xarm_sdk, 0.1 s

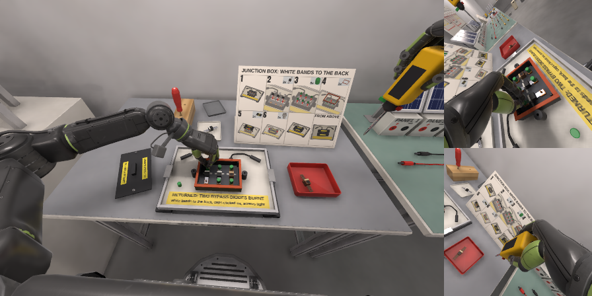R 454 -379 331, 0 0 -100, 94 34 0, 36, tips 17 21 124, 21 71 126, 4 72 125, -13 67 121, -28 67 109. L 415 74 39, 2 -4 -100, -2 100 -4, 0, tips 14 -41 124, 23 -49 125, 6 -49 124, -10 -40 60, -21 -39 54. Base. Head 4 48. Camera 99 3 480, 66 4 -75, 7 -100 0
right.set_servo_cartesian([454.2, -379.0, 330.7, -179.8, -0.1, 109.9])
right.set_gripper_position(318)
right.move_thumb(16.6, 20.7, 124.3)
right.move_index(21.4, 71.5, 125.7)
right.move_middle(4.2, 71.7, 125.3)
right.move_ring(-12.5, 66.9, 121.4)
right.move_little(-27.7, 67.3, 109.4)
left.set_servo_cartesian([414.9, 73.7, 39.5, -177.6, 0.9, -178.9])
left.set_gripper_position(0)
left.move_thumb(14.4, -41.3, 124.3)
left.move_index(23.2, -48.9, 124.9)
left.move_middle(5.5, -49.1, 124.2)
left.move_ring(-9.7, -39.6, 59.6)
left.move_little(-21.1, -39.4, 53.7)
base.move(0.0, 0.0, 0.0)
head.move(3.7, 48.3)

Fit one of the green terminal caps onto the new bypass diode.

right.set_servo_cartesian([454.2, -378.5, 331.9, -179.8, -0.1, 109.9])
right.set_gripper_position(185)
right.move_thumb(18.1, 54.6, 112.4)
right.move_index(20.8, 52.0, 120.2)
right.move_middle(4.6, 59.7, 121.3)
right.move_ring(-11.7, 61.8, 120.4)
right.move_little(-27.6, 67.2, 109.4)
left.set_servo_cartesian([414.4, 74.6, 35.2, -177.8, 0.6, -179.0])
left.move_thumb(16.3, -51.5, 120.9)
left.move_index(21.8, -44.8, 123.3)
left.move_middle(5.7, -45.7, 123.0)
left.move_ring(-9.8, -39.7, 58.2)
left.move_little(-20.6, -39.6, 52.8)
base.move(0.1, 0.2, 0.0)
head.move(3.9, 48.3)
